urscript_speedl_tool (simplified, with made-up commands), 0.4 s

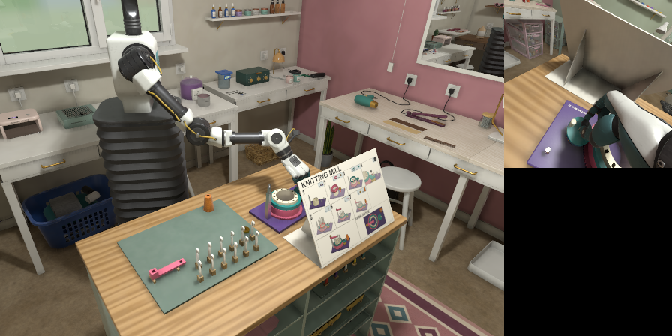R 224 775 1207, 19 97 17, 68 0 -74, 3, tips 15 35 124, 16 62 125, 7 45 63, -10 43 56, -22 41 51. Base. Camera 1672, 1 51 86, 100 -2 0

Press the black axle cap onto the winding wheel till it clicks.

speedl(in_tool([-0.003, -0.001, 0.013, 0.00, -0.02, -0.02]), a=5)
rq_move(255)
set_thumb([0.000, 0.000, 0.000])
set_index([0.000, 0.000, 0.000])
set_middle([0.000, 0.000, 0.000])
set_ring([0.000, 0.000, 0.000])
set_little([0.000, 0.000, 0.000])
set_base([0.000, 0.000, 0.000])
